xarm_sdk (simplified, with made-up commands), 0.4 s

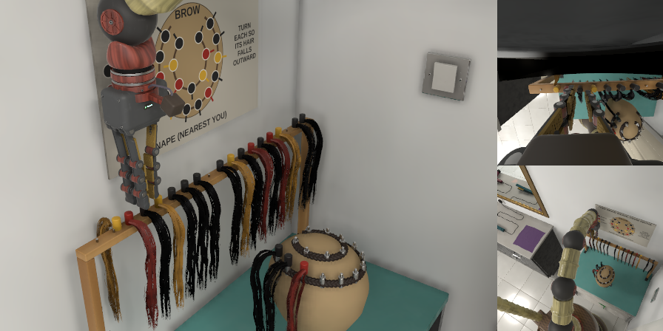R 703 311 1098, 0 0 -100, 16 -99 0, 20. Base. Camera 15 746 1543, 64 -62 -45, -70 -72 0
arm.set_servo_cartesian([702.6, 311.5, 1098.0, 179.9, -0.2, 9.5])
arm.set_gripper_position(129)
base.move(0.0, 0.0, 0.0)

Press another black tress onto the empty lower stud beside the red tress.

arm.set_servo_cartesian([702.5, 311.6, 1087.9, 179.9, -0.1, 9.5])
